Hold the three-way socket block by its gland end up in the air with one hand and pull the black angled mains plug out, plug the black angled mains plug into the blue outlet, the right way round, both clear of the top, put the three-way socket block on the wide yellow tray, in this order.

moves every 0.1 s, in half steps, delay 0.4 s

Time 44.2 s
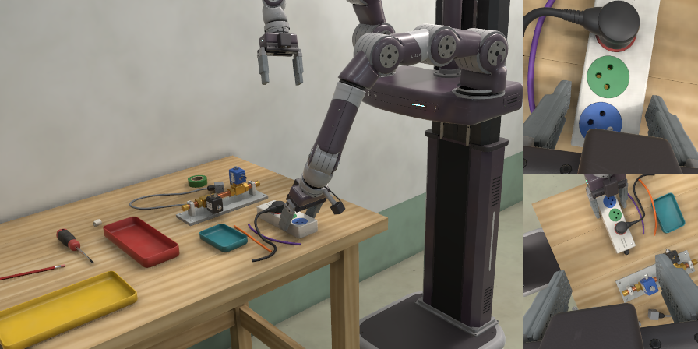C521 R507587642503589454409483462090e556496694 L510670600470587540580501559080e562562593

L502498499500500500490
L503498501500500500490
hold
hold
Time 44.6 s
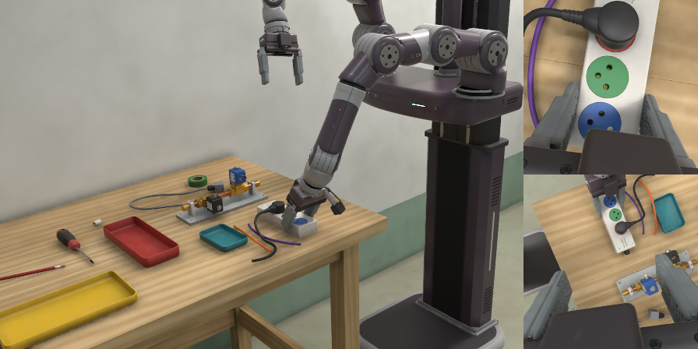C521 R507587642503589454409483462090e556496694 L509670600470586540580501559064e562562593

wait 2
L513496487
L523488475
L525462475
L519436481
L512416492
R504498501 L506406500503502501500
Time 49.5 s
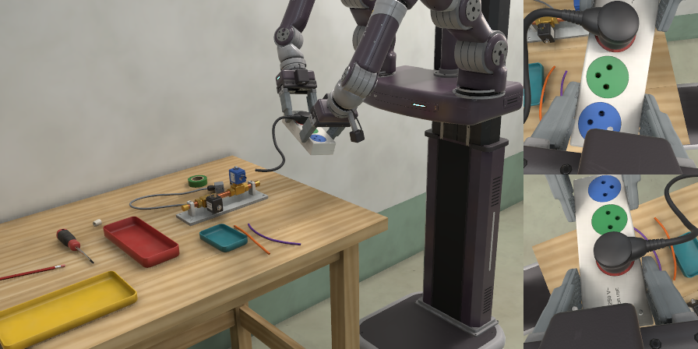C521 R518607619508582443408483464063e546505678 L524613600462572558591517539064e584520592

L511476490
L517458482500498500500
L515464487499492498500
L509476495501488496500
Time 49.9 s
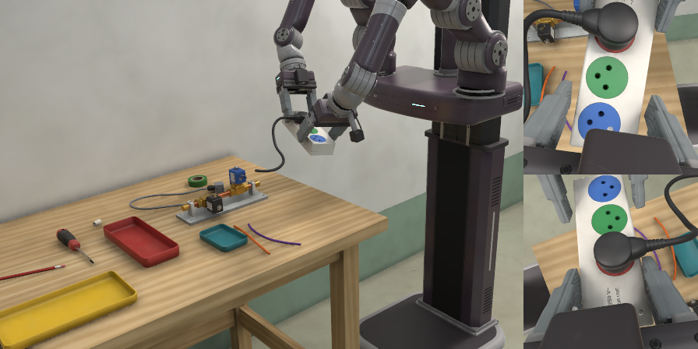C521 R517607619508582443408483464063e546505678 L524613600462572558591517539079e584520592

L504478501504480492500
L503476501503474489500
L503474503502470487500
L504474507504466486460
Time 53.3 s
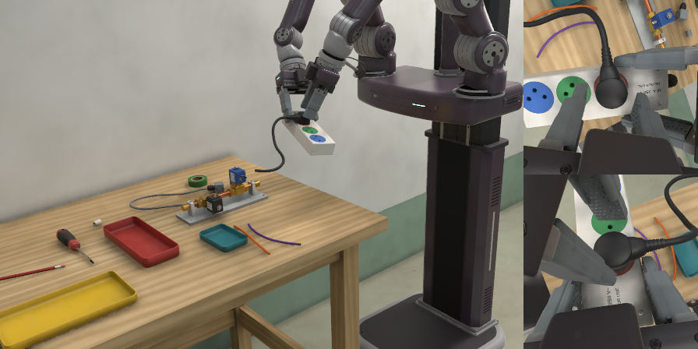C521 R517607619508582443408483464063e546505678 L519601613457589513496484599049e594502618

hold
hold
L503500501500500500460
L503500501500500500460
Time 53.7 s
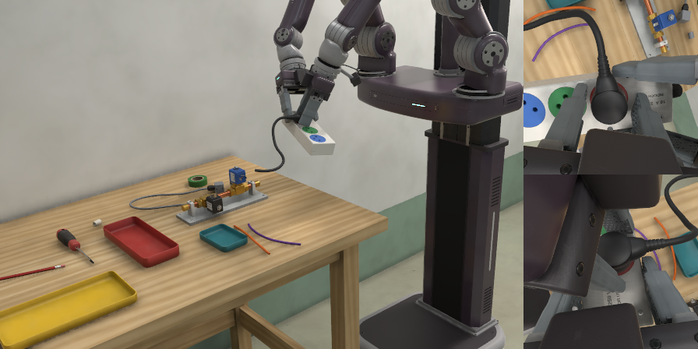C521 R517607619508582443408483464063e546505678 L517605614456589513496484599049e590505618

L503498501500500500463
hold
hold
hold
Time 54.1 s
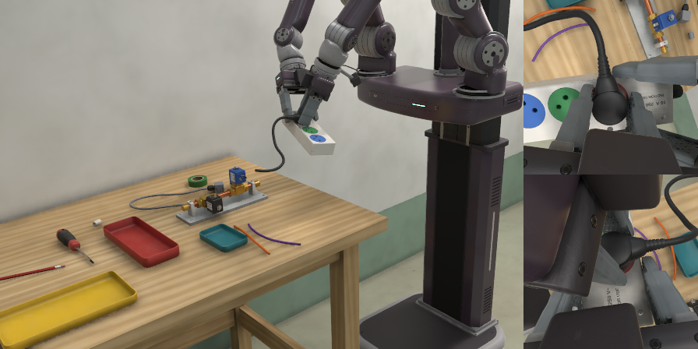C521 R517607619508582443408483464063e546505678 L517605614456589513496484599035e590505618

R502502499501502502500 L504494501
R502506499503502501500 L506490500
R500508500504502501500 L506486500505500503500
R498510501 L506484500510502505500
L506484500500500500500
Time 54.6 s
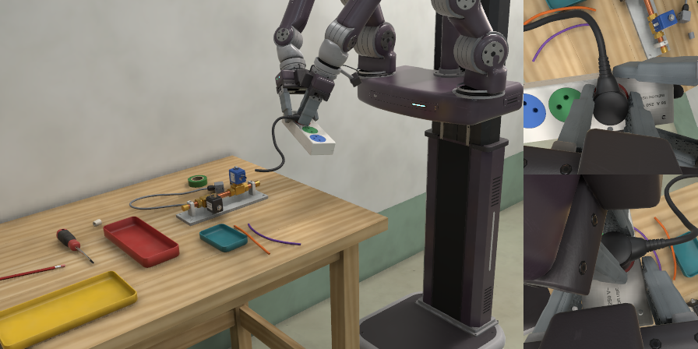C521 R517607619508582443408483464063e546505678 L517605614456589513496484599035e590505618

L507484502488498496500
L507484502498502501500
L506484500515504506500
L506484500504500501500
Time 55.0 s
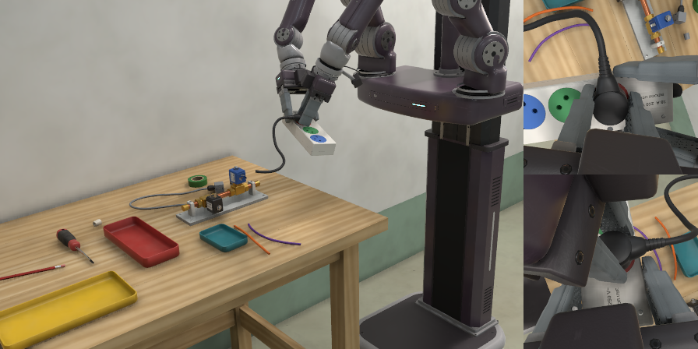C521 R518607619508582443408484463063e546505678 L517605614456588515496481598035e590505617

L506484500488498496500
L505484503498502501500
L505484503513504506500
L506484500503500501500
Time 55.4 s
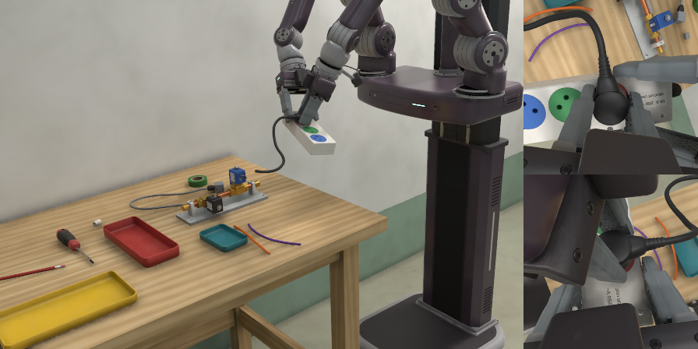C521 R518607619508582443408484463063e546505678 L517605614456588515496481598035e591505617

L506484500488498496500
L507486502500500500500
L506486500515504506500
L506484500503502501500
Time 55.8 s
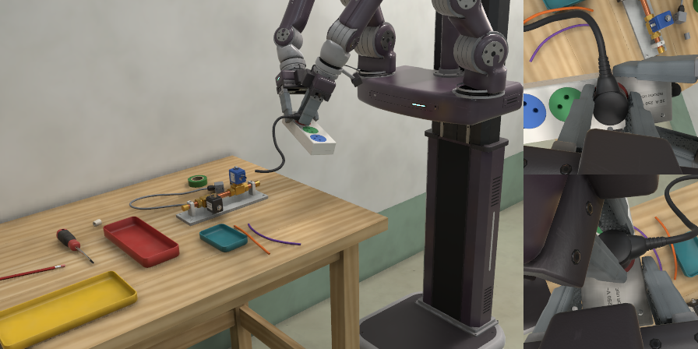C521 R518607619508582444408484463063e546505678 L517605614456588515496482598035e591504617

L506484500488498496500
L505486503500500500500
L505490503512502504500
L504490501503502501500
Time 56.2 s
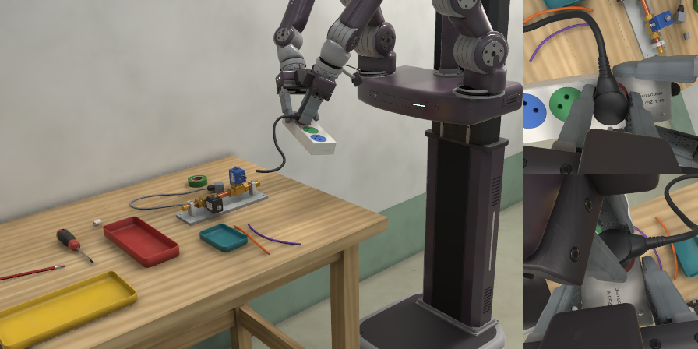C521 R518607619508582444408484463063e546505678 L517605614456588515496481598035e591504617

L504490501487498494500
L505490503492498496500
L503492503503502501500
L503494501505502503500
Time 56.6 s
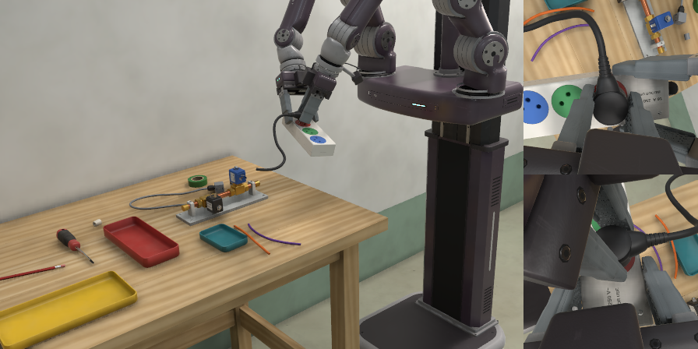C521 R517608619508583444408484464063e546505678 L518603614455588514496482598035e592504617

hold
hold
hold
R503496501500500500500 L503498501
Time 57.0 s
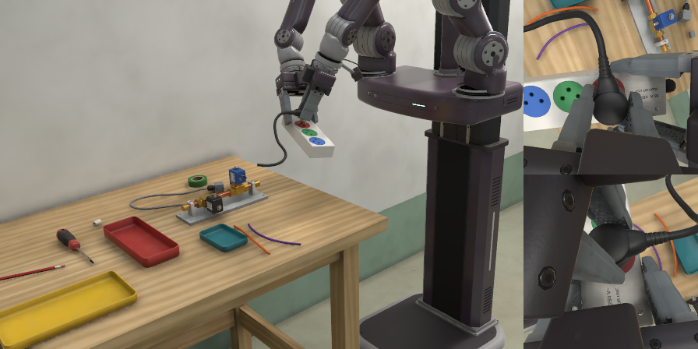C521 R517608619507583445408484464063e546506677 L518602614457589512495485599035e593503618

hold
L504494499
L505486496504502501500
L509486489
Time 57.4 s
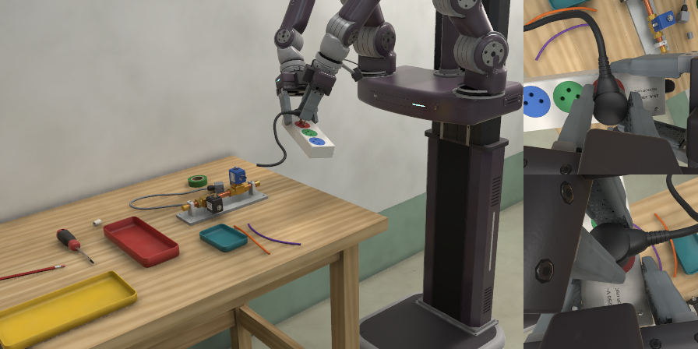C521 R517608619507583445408484464063e546506677 L518602614457589512495484599035e593503618

L511492477502500499500
L516500465
L521504451
L523508444
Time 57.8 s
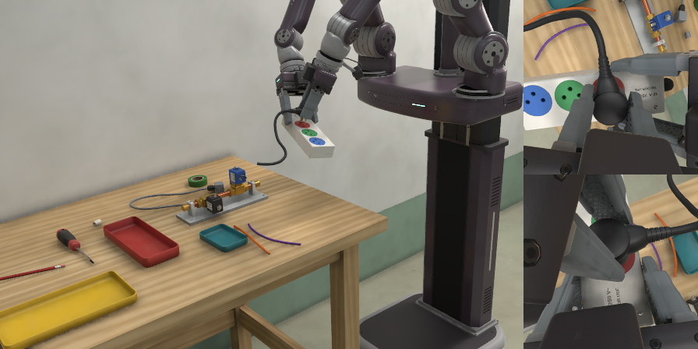C521 R517608619507583445408484464063e546505677 L518600613457589514496483598035e593502618

L523514444
R503498501 L521516451
L518514460
L512514473500500500500
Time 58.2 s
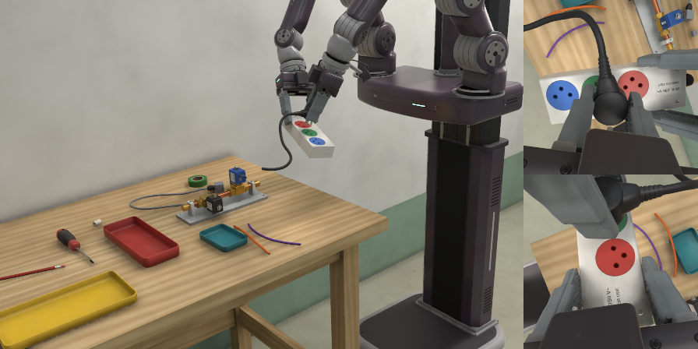C521 R517608619507583445408484464063e546505677 L522601604457589515496482598035e595502614

L504514488
L501510497
hold
L501498504
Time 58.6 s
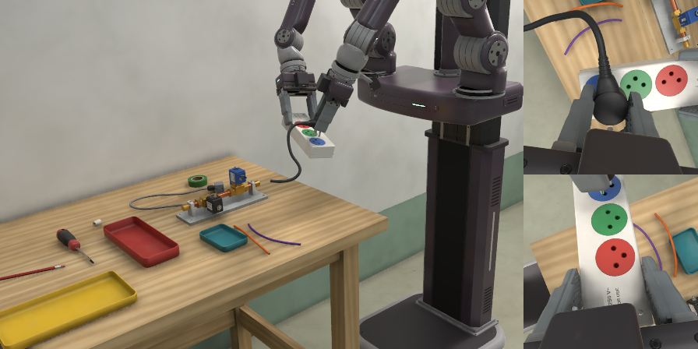C521 R517608618507583445408484464063e546506677 L526605593457589515496482598035e595504608

hold
hold
hold
L500500500498500501500
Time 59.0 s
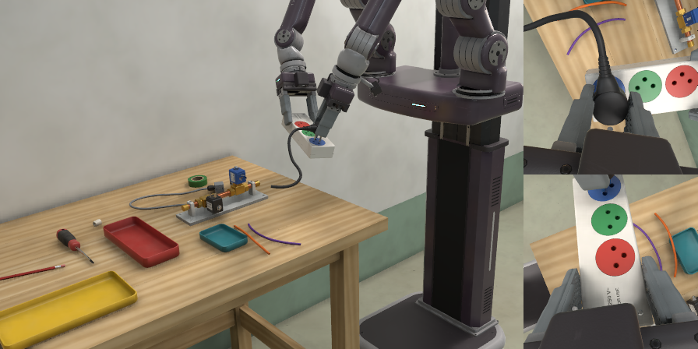C521 R517608619507583445408484464063e546506677 L526607592457589515496482598035e594505606

L499502498
L499504498499500503500
L500506500
L501508502
L499508504
L499508504e487502498
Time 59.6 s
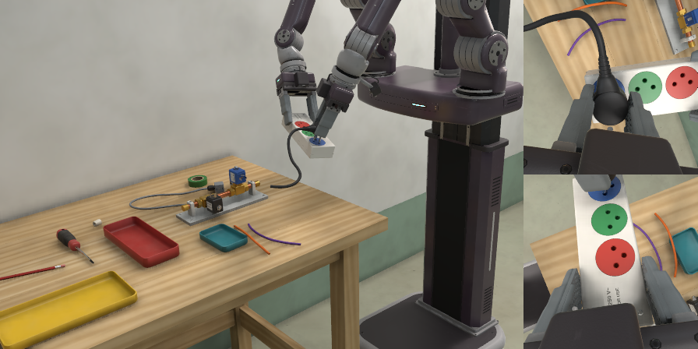C521 R517608619507583445408484464063e546506677 L525607592457589514496482598035e593505606

L501508502e487504494
L500506500509502503500e491510484
L502504499515502506500
L501502502498500501500
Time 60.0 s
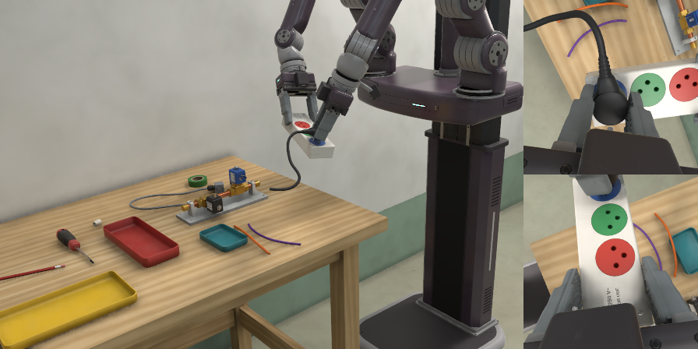C521 R517608619507583445408484464063e546506677 L525609592456589514496483598035e592506606

L501502504484498495500
L501502504497500499500
L501502502517502507500
L500502500510502505500
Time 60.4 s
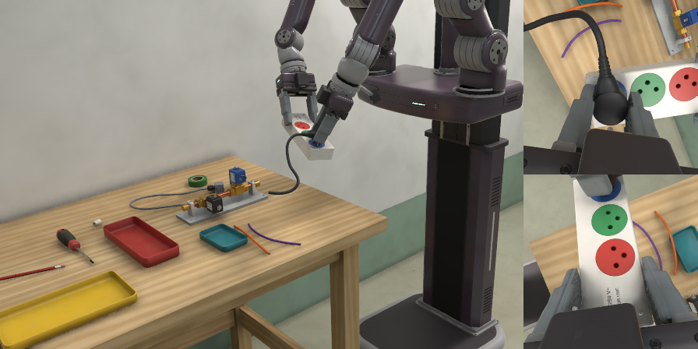C521 R517609619506584446408484464063e546505677 L525610592455587520498477597035e591507603

L500500500495498497500
L501498504492498496500
hold
hold
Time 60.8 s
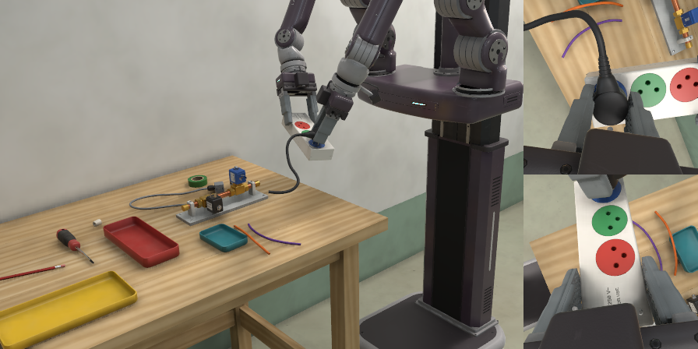C521 R517609619506584446408484464063e546505677 L525611593454587520498477597035e590508603

hold
L502500499500500500512
hold
L501500502
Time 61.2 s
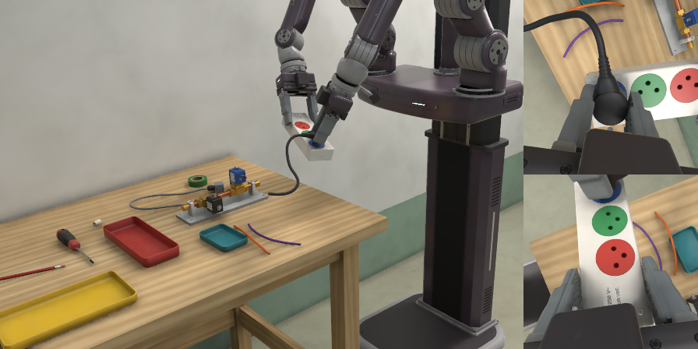C521 R517609619506584446408484464063e546505677 L525611593456588517497480598035e590507604

hold
L503496501501500502524
L510484499507498508500
L518470498513496515523
